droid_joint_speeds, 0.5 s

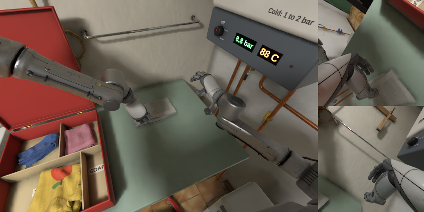R joints 9 49 -24 106 -30 -20 78, 680 -318 181, 75 15 -64, 63 13 77, 39, tips 14 23 134, 25 78 135, 6 79 135, -11 79 131. L joints 101 37 -114 112 87 -25 -73, 603 -22 127, 62 -22 -75, 75 43 50, 50, tips 13 -18 134, 25 -84 135, 7 -84 135, -12 -84 131. Torso joints 797. Base. Head -12 46. Camera 134 -18 646, 68 -14 -72, -20 -98 0

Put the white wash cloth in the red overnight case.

[0.00, 0.00, 0.00, 0.00, 0.00, 0.00, 0.00, 0.62, 0.000, 0.000, 0.000, 0.000, 0.000, 0.000, 0.000, 0.000, 0.000, 0.000, 0.000, 0.000, -0.02, -0.09, 0.12, -0.22, 0.45, -0.08, 0.20, 0.41, -0.001, 0.007, 0.000, 0.000, -0.005, 0.000, -0.001, -0.008, 0.000, 0.000, -0.005, 0.000, 0.002, 0.000, 0.000, 0.000, 0.00, 0.00]
